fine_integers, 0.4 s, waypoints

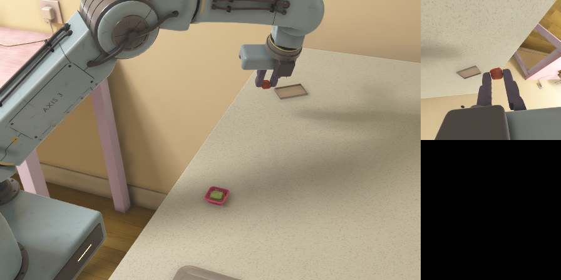R 445 504 91, -30 23 -93, -83 -54 14, 20. Base. Camera 719 -413 634, -34 74 -59, 92 38 -5
44453,50431,9111,-26500,14721,5884,1982,0,0,0

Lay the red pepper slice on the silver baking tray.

45337,58337,5898,-23931,17088,6800,1952,2,1,0
